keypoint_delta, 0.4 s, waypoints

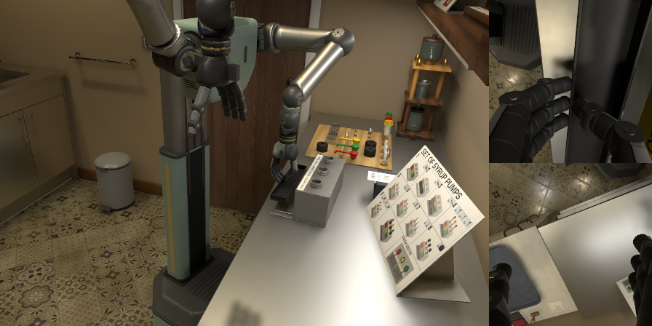R -53 307 825, 0 100 0, 57 0 82, 126, tips 0 -75 145, 23 74 147, 0 74 147, -23 74 147. L 168 697 1296, -1 100 1, 91 1 -40, 0, tips 0 9 144, 23 -7 146, 0 -7 146, -23 -7 146. Base. Camera 1626, 2 44 90, 100 -3 0

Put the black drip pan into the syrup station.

R500500500500500500500500500 L502510500501499499501499498t500483491i500508496m500508496r500508496 B500500500
